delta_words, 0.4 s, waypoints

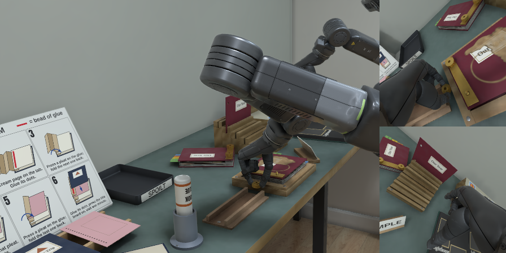R 357 308 1467, 0 100 0, -82 0 57, 72, tips 15 -12 123, 15 105 124, 6 43 75, -10 40 67, -21 39 62. L 148 461 1098, -1 100 1, 81 1 -58, 9, tips 15 -30 124, 15 -64 125, 6 -45 62, -10 -42 56, -22 -42 51. Base. Camera 495, -2 26 96, 100 6 0

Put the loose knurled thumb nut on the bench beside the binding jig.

R left 13 down 4 near 12 tipnear 6 cw 1 tipleft 1 close 19t500513501i500486502m500500500r500500500l500500497 L up 21 away 1 ccw 1 tipright 1 close 9t501489497i501509498m500500500r500500500l500500500
